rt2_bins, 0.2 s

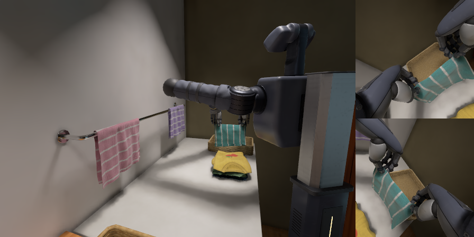R 446 0 228, 2 5 -100, 100 -4 2, 0, tips 17 46 121, 22 58 126, 4 54 124, -12 51 122, -27 53 109. L 504 139 227, -2 -5 -100, -86 50 -1, 0, tips 18 -43 123, 22 -58 126, 4 -56 126, -12 -51 122, -28 -53 109. Base. Camera -627 597 492, 97 -15 -18, -16 -99 -3

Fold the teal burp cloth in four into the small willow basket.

0 128 136 128 128 128 132 255 128 128 128 128 128 128 128 128 128 128 128 128 128 128 128 125 137 128 127 128 132 255 128 128 128 128 128 128 128 128 128 128 128 128 128 128 128 128 128 125
